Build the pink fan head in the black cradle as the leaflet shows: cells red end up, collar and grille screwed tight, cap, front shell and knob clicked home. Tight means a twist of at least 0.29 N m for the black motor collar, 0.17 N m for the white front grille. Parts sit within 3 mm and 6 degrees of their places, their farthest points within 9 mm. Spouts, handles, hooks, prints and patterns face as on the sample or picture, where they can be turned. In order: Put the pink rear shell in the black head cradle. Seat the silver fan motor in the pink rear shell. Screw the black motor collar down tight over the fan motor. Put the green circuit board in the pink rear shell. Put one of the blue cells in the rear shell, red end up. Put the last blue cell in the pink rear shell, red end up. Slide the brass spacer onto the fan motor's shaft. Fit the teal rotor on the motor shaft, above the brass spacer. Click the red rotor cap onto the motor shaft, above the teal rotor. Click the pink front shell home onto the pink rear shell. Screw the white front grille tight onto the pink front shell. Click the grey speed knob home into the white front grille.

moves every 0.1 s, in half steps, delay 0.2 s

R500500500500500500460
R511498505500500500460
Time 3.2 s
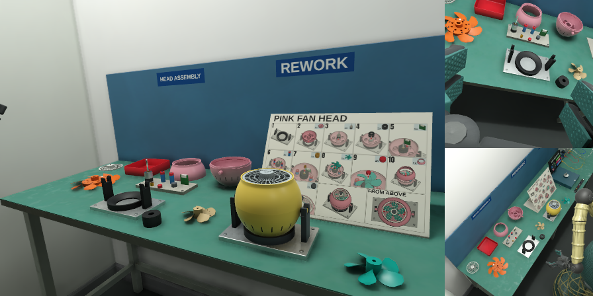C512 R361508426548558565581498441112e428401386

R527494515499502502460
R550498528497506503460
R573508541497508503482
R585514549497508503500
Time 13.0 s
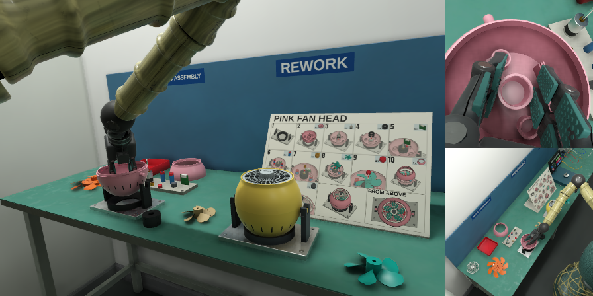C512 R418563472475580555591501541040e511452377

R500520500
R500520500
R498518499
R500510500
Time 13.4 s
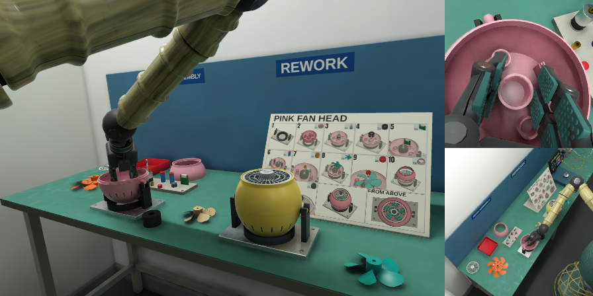C512 R418568472475580554591501541040e512457378

hold
hold
R498500501
R498500501500500500510
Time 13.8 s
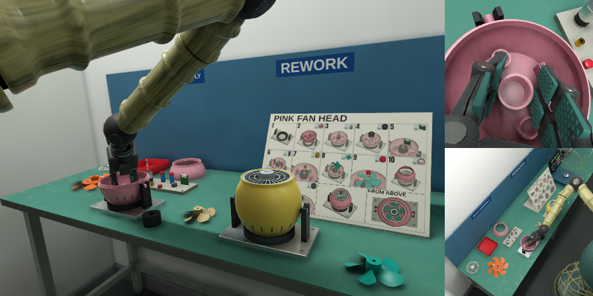C512 R418570472475580555591501541040e513458378

hold
hold
R500500500
hold
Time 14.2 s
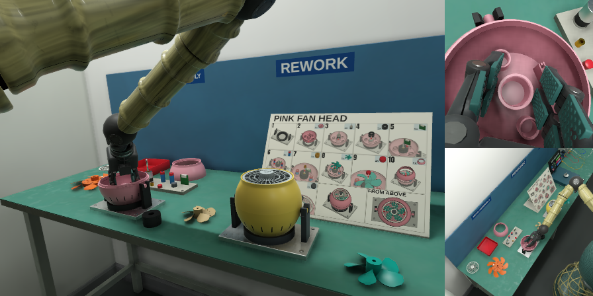C512 R418570472475580555591501541050e512458378

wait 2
R500482500
R499460502
R500440519
R504434543500500500497
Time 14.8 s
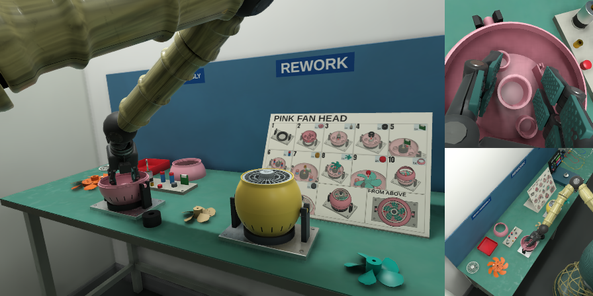C512 R418565472475580555591501541050e512454377

R506446571
R509468588498500499500e450466533
R510484597e456492541
R511492602e463512545
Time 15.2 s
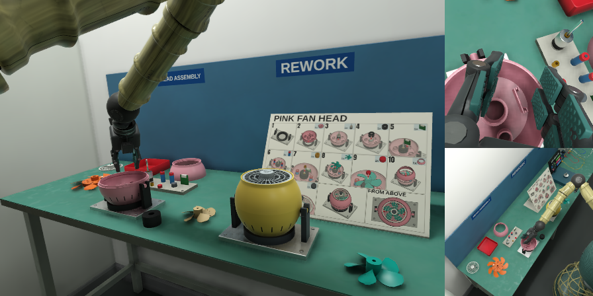C512 R419554486475580554591501541047e503442381

R511500600501502498500e471532546
R511508600e480550546
R512516596e482560547
R512522590e482562545
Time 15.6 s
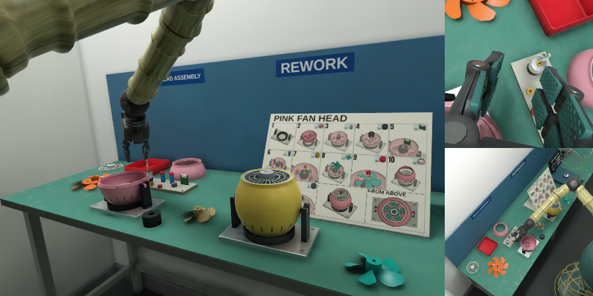C512 R421554508476581554592501540047e496449391

R507528565e483552536
R504526541
R501518517
R501506502
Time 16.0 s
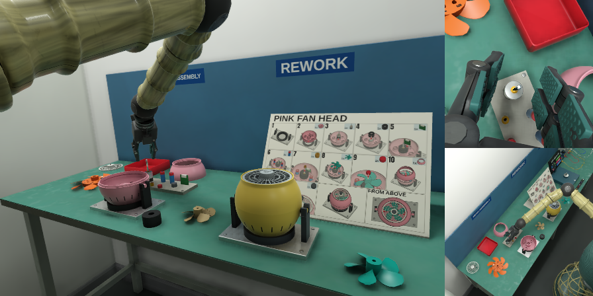C512 R423559523476581554592501540047e493460398

hold
hold
hold
hold
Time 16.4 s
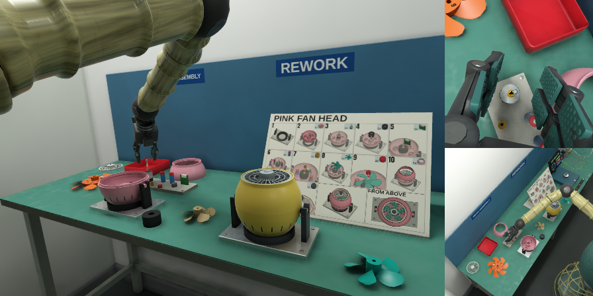C512 R423560524476581554592500540047e492461399

hold
R500502500
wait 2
R501498498
hold
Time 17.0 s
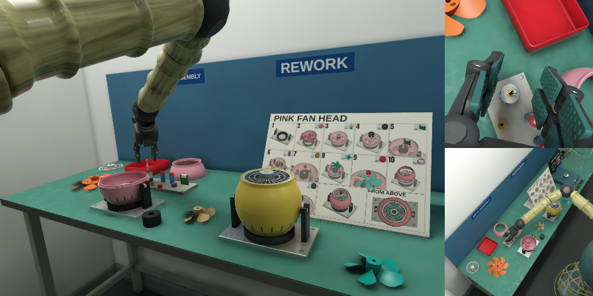C512 R423561524476581554592500540047e492461399

R500510500
R498528499
R498544499
R500550500
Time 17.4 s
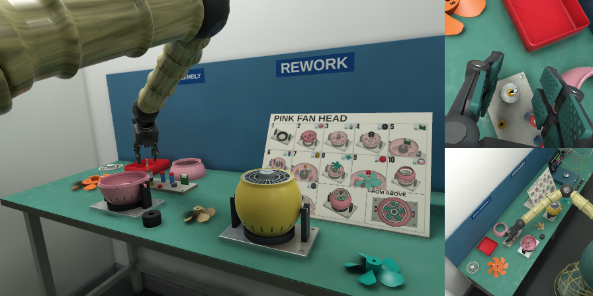C512 R423563523476581554592500540047e492462399

R500546500
R498536499
R498522499
hold
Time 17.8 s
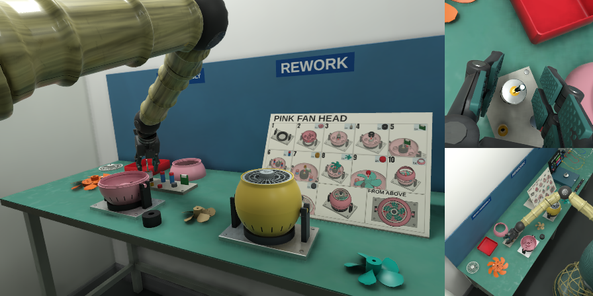C512 R423573523476581554592500540047e491467402

hold
R500498500498500499469
hold
R500500500
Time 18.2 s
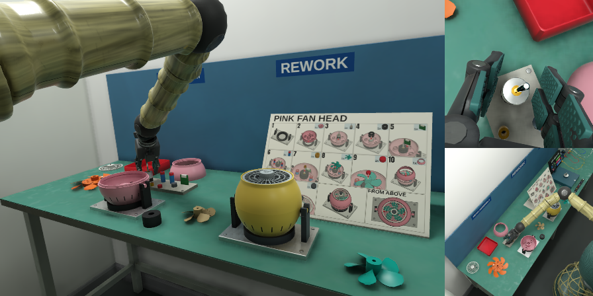C512 R423574523476581554592500540047e491468402

hold
hold
hold
R500482500500500500490
R501460498500500500490
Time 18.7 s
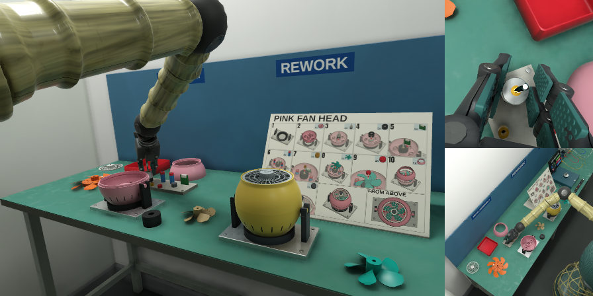C512 R423574523476581554592500540031e491468402

R499432491500498500490
R496418480500496500500
R493422456500492500500
R492436431500488500500
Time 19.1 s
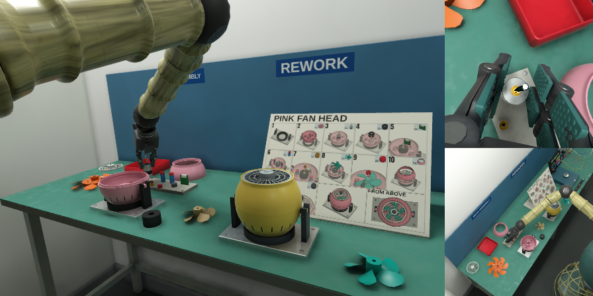C512 R423561521476581553591500541031e494461398

R491448414500484500500e543454442
R488456409499482502500e543460440
R487464406498482501500e545472441
R488470404498482499500e545480441
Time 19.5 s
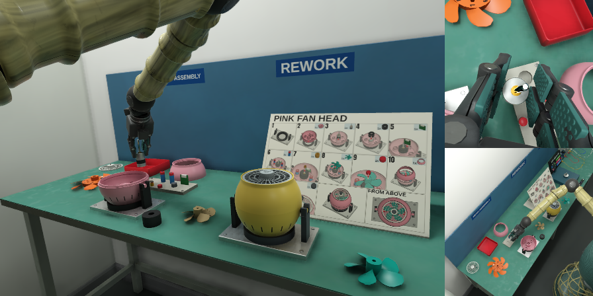C512 R421549504470581551586500550031e502450386

R489482400498482499500
R489496400499482502500
R488522410499484502500
R491544426498486499500
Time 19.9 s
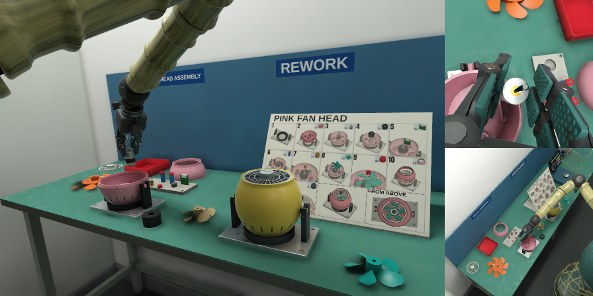C512 R419545483464581547579500561031e511446373

R493550454
R496544480498496499500
R498526493
hold
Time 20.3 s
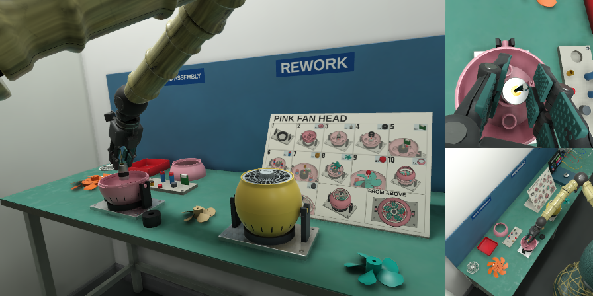C512 R417554472461581544575500566031e514449371

hold
hold
R500508500
R500514500
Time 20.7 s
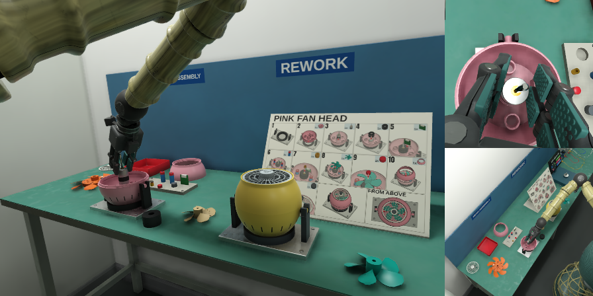C512 R417555472461581543575500566031e514449371

R500514500
R501512498
R501508498
hold
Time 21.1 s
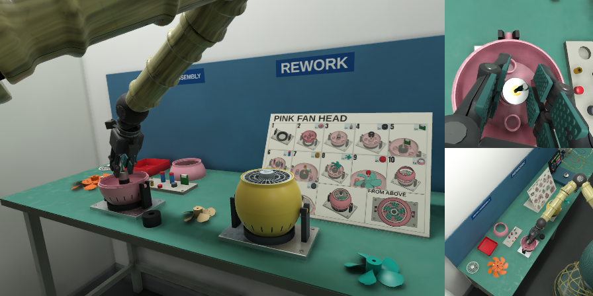C512 R418558472461581543575500566031e514451372

hold
R498514499
R498528499
R499528502
